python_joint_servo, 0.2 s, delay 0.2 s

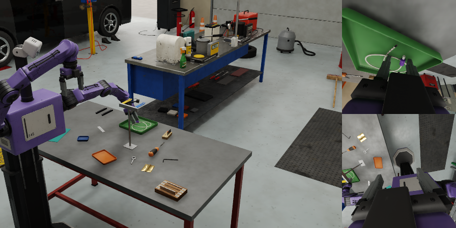R joints 145 -2 88 58 80 150 -172, 352 66 578, 0 0 -100, 0 -100 0, 94. L joints 127 87 -67 42 88 -74 90, 69 843 27, 43 13 -89, -29 96 0, 44. Torso joints 799. Base. Camera 1751 -1054 1257, -53 74 -42, 81 58 1
right.servo_j([2.539, -0.029, 1.536, 1.013, 1.399, 2.617, -2.994])
right.gripper.move(0.094)
left.servo_j([2.217, 1.517, -1.171, 0.731, 1.538, -1.284, 1.571])
left.gripper.move(0.044)
torso.move(0.799)
base.move(0.000, 0.000, 0.000)

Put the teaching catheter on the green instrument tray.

right.servo_j([2.538, -0.027, 1.536, 1.014, 1.399, 2.617, -2.994])
left.servo_j([2.189, 1.451, -1.247, 0.794, 1.662, -1.345, 1.570])
